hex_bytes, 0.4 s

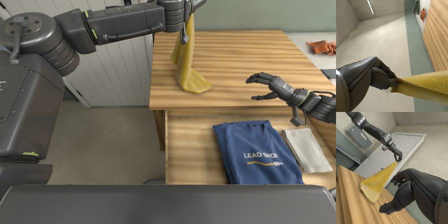R 323 375 342, -55 67 49, -50 -74 45, 63, tips 12 1 105, 18 77 105, 4 77 105, -11 78 102, -23 76 91. L 88 185 571, -4 43 90, -85 46 -26, 0, tips 12 -33 105, 17 -43 106, 4 -41 106, -11 -38 102, -23 -40 92. Base. Head 0 57. Camera 636, 0 84 54, 100 0 0

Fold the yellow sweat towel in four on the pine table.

80080080080080080037A80080080080080080080080080080080080080080080080F87988E82E8307BAFFF800800800800800800800800800800800800800800800800800800800800
